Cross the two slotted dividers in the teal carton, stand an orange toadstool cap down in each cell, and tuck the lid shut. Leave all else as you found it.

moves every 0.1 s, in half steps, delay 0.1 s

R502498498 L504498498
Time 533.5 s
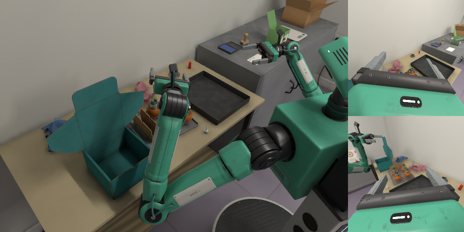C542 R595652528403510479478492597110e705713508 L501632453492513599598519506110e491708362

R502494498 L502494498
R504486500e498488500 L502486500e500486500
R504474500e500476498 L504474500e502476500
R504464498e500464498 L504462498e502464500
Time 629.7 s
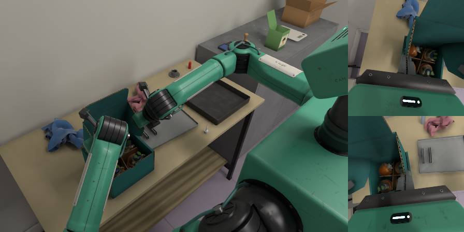C542 R473670424461582541572500570003e567615460 L442669394461582541573501568002e449667291

R493484510496498499500 L493484510497502497500e483478511
R493488507497498500500 L494486508499502499500e489484511
R496490507 L497488506499502499500
R500494503500498500500 L500492503
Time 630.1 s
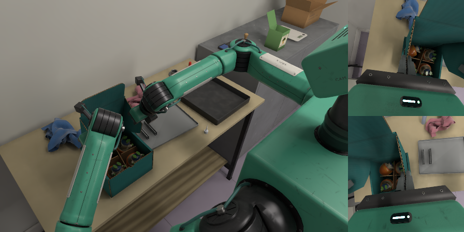C542 R471668426462584539571500570003e567614460 L440667396463584540574501567003e446663293

hold
hold
R501496501499500499500 L503494503499500499506
R499494504496500496500 L500492506496500496500
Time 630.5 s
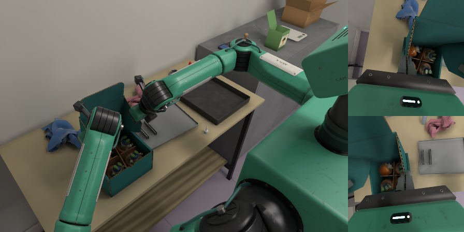C542 R471667426463585538571499570003e567614460 L439666396464585539574501567003e446663294

R494492508492500494500 L496492510494502494500e493486521
R490490510490500493500 L493490513492502491500e487476524
R489488511492500491500 L493488513490500490500e486472525
R490488510490498490500 L493488513492500491500e487472527
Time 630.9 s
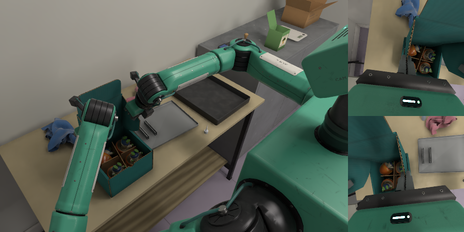C542 R469666429469589532572500570003e566613459 L437665399469589533574501567002e443659299

R491488511489498491500 L493488513492500491500e487472524
R490488513490498493500 L493488513490500490500e489472528
R490488513490500493500 L493486513490502490500e490472527
R489488511489500491500 L493486513490502490500e491472528
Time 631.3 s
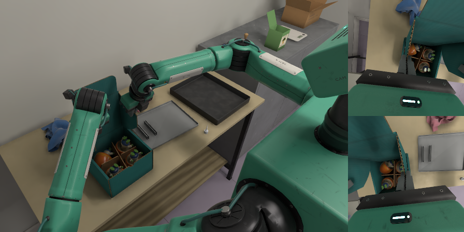C542 R466664431476594525571500570003e564612457 L435663402476594526574501567002e441652304

R489488511490498490500 L493486513490500490500e491472528
R490488510490498490500 L493488513492500491500e491472525
R494488508492500494500 L496488510493502493500e493474521
R497492506494500497500 L499490507496502496500e494478514
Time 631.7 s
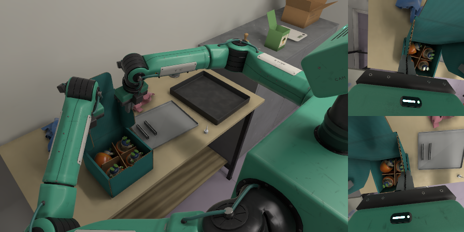C542 R464662434483597517571500570002e562612455 L432661404483597518574501567002e439646309

hold
L504494501501500499500
R503496497
hold
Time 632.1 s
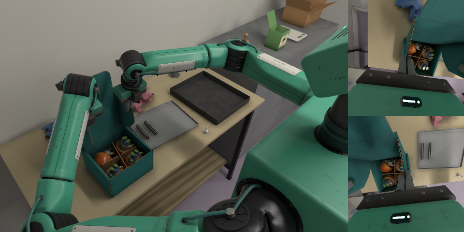C542 R463662434484597516572500570002e561612455 L432661405484597517574500567002e438645309

R501498499499498501500 L503496500500502500490
R499496501497498500500 L503496503499502499500e497488508
R497494506494498497500 L499494507496500496500e496482513
R493492510493500493500 L494490511493500490500e497478523
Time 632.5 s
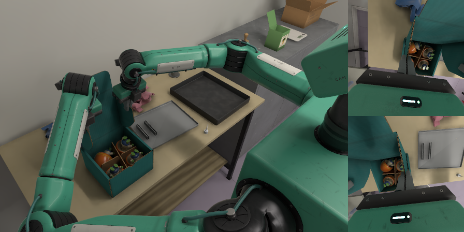C542 R463661435486598514571500570002e560612454 L431661405485598515574501567002e438642311

R489490511490500490500 L491488514492502489500e497470534
R487490513487498490500 L490488516489502489500e498468535
R487490513486498489500 L489488517489502489500e501470541
R487492515487500490500 L490490518489500489500e503470540
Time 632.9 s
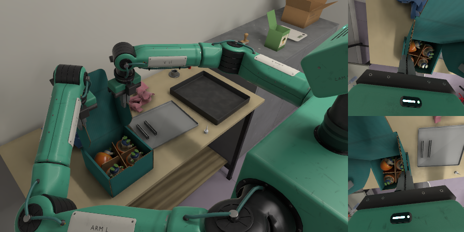C542 R460660438495600506571500570003e555611450 L428659409494600506574500567002e437636317

R487492513487500490500 L491490517490500487500e503468540
R491494508490498493500 L494490511493502490500e503474531
R496494504493498496500 L497492508496502493500e503480523
hold
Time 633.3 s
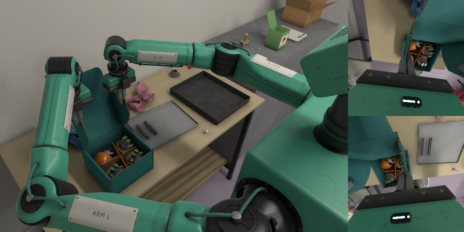C542 R457659441502600498571500570003e550610444 L425658411501600499574500567002e438630323

hold
hold
R506500494501498504500 L507496499504500501500
R509502492504498507500 L511498494507500504500e493492482
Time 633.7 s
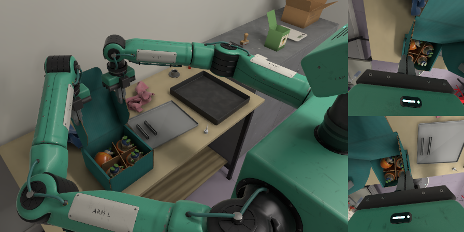C542 R457659441501600499571500570003e550610445 L426658411501600499574500567002e438630323

R514504486508500509500 L517500489511500509500e489492466
R518504482511500511500 L520500483514502511500e489498460
R521504479511498514500 L521502482514502511500
R523506480511498514500 L521502485514500511500
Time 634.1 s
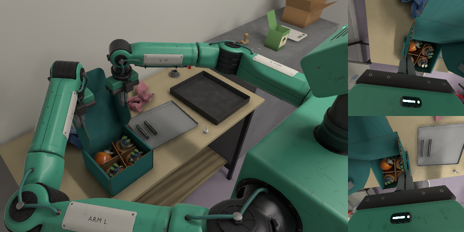C542 R460660438493600507571500570003e556611450 L429659408492599508574500567002e435629313

R521508482513500516500 L521506485514500511500
R517510483511500514500 L518506485514502511500
R514508486508498511500 L516504487511502509500
R511504489507498507510 L513502493507500507511
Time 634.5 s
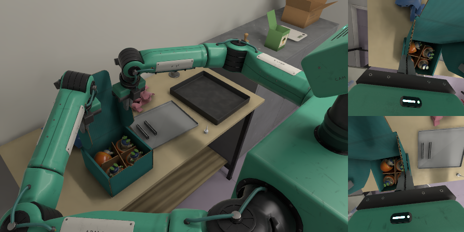C542 R463662435484597516571501570003e561611455 L432661405484597517574501567002e434632305

L508498497
R504500496
R504500499499500501500
L501498499501502499500
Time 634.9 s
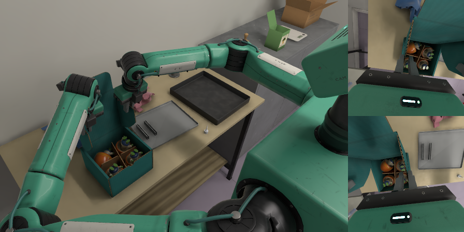C542 R464662434482597517571500570013e562612455 L432661404483597518574501567013e434632304

R507498504499494501500 L500498497501506499500
R510498507499486501500 L496498493500512500500
R514498514500478503500 L490498490503522500500
R517498517500472503500 L487498487503528500500
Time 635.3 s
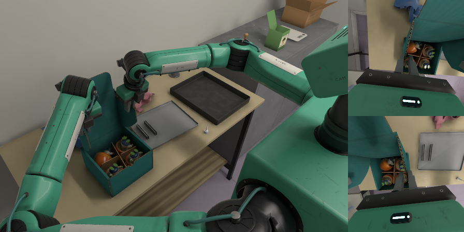C542 R465662435480597515564502577013e565612458 L431661403485597521581499559013e434632301

R517498520499470501500 L483498486501530499500
R517498520497468503507 L482498487503532497507
R515498521497468503500 L480498489503532497500
R514498523497470503507 L482496490501532499507
